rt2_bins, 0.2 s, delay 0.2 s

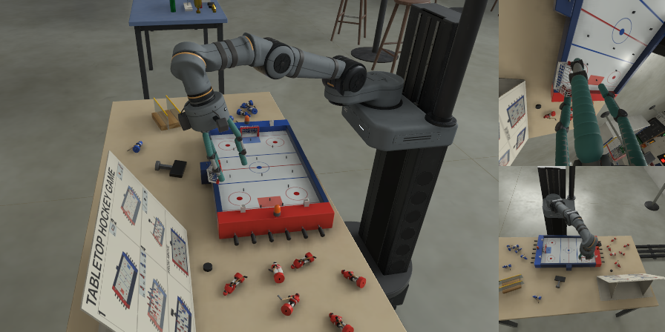R 600 242 131, -28 6 -96, -49 -87 9, 77. Base. Camera 723 1150 739, -16 -82 -55, -98 19 1

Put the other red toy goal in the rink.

0 119 132 128 123 129 156 114 128 128 128
